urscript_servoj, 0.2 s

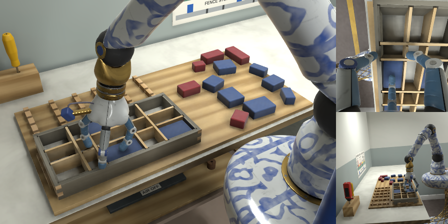R joints -60 31 -22 111 33 37 44, 377 341 869, 0 19 -98, 88 -47 -9, 73, tips 0 -45 147, 39 22 147, -38 22 146. Torso joints 506. Base. Camera -208 515 1427, 69 -40 -60, -50 -87 0
servoj([-1.0495, 0.5431, -0.3767, 1.9368, 0.5798, 0.6400, 0.7693])
rq_move(124)
set_thumb([0.000, -0.045, 0.147])
set_index([0.039, 0.022, 0.147])
set_middle([-0.038, 0.022, 0.146])
set_torso([0.506])
set_base([0.000, 0.000, 0.0000])

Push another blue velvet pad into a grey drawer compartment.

servoj([-1.0548, 0.5080, -0.3900, 1.9429, 0.5597, 0.6633, 0.7818])
rq_move(123)
set_middle([-0.040, 0.023, 0.147])
